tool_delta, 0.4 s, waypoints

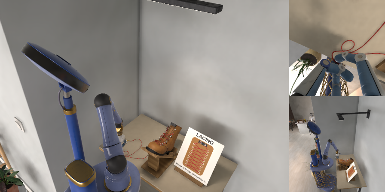R -154 1317 1198, 1 100 -2, 78 -2 -62, 10, tips 0 27 98, 5 0 131, -6 0 132. Base. Camera 2174, 1 57 82, 100 -2 0

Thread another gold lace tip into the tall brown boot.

R497478534501500500490t500500500i493499496m507500496 B500500500
